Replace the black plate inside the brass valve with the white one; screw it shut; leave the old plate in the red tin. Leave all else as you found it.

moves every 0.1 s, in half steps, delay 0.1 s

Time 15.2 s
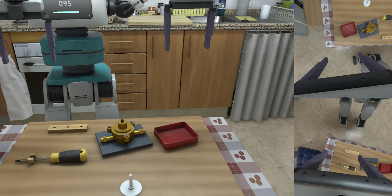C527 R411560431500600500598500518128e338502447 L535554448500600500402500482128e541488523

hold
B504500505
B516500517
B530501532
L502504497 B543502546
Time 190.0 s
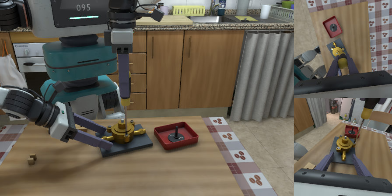C527 R471613403575560528535500406076e351544390 L486571398499600499483499402028e531500459

L503508499501620498500e505516498
L503506499499620497500e504518496
L503506499501620498500
L504506500500618500500e506520496
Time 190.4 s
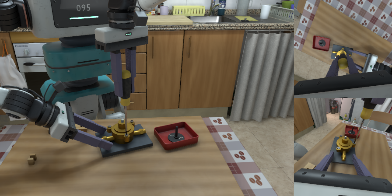C527 R471613403575560528535500406076e351544390 L486571398500600500418500443028e531503459

L504506500500618500500
L503508499500620500500e505516498
L503508499501620498500e502514496
L503506499499620497500e504516497
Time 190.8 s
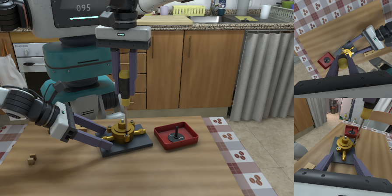C527 R471613403575560528535500406076e351544390 L487571398499600500408500539028e533507458

L503506499499620497500
L504506497501618498500e500514496
L504506497501618498500
L502506496501620498500
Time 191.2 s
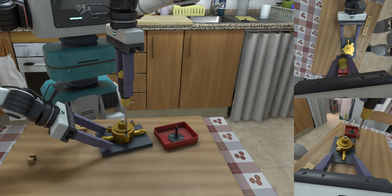C527 R471613403575560528535500406076e351544390 L487571398499600500462500593028e533509457

L502506496501620498500e499510497
L501508498500620500500
L503508499500618500500
L503506499500610500500e501510498
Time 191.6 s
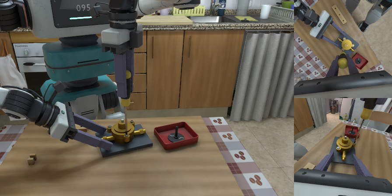C527 R471613403575560528535500406076e351544390 L487571398500600500549501587028e533512457

L501506498501594498500
L501498498501550498500
L503490499500502500500
L504488500500458500500
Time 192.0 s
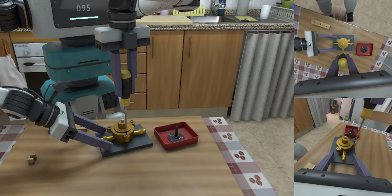C527 R471613403575560528535500406076e351545390 L487571398500600500586500552028e533514456

L500494500500426500500e499488502
L499500497500402500500
L501502498502390501500e497488501
L502502501502384501500
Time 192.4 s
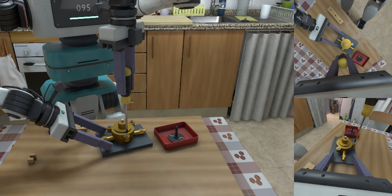C527 R471613403575560528535500406076e351544390 L487570398500600500530500595028e533511457

L500500500500382500500e500486504
L501500498500384500500
L500500500502384501500e498486504
L500502500502384501500
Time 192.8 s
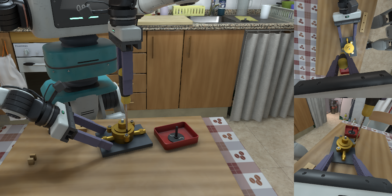C527 R471613403575560528535500406076e351544390 L487570398500600500444500583028e533508458

L501502498500384500500
L500502500500382500500e498484504
L498500499500382500500
L499500497500384500500e496482504
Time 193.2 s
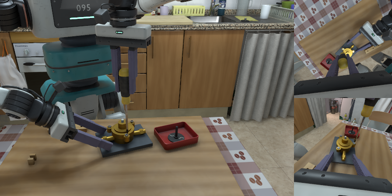C527 R471613403575560528535500406076e351544390 L487570398500600500400500508028e532505458

L499502497501384503500
L501500498499382502500
L501500498500382500500e494480504
L501502498502384501500
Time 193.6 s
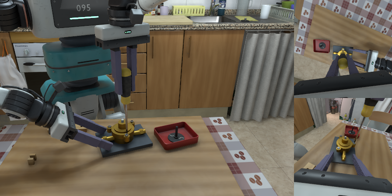C527 R471613403575560528535500406076e351544390 L487570398500600500432500427028e531501459

L499502497502384501500e491478504
L499500497500384500500
L499500497498386499500
L501502498500396500500e493482505
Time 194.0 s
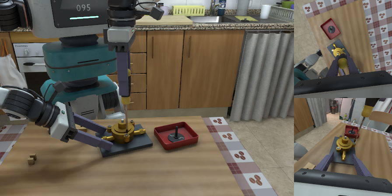C527 R471613403575560528535500406076e351544390 L487570398500600500503500400028e529498459

L501502498499412502500
L502508496499448502500
L501514498
L501512498
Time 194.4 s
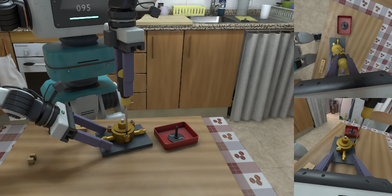C527 R471613403575560528535500406076e351544390 L487571398499600499553500415028e529496460

L501506498501500498500
hold
hold
L503506499500542500500
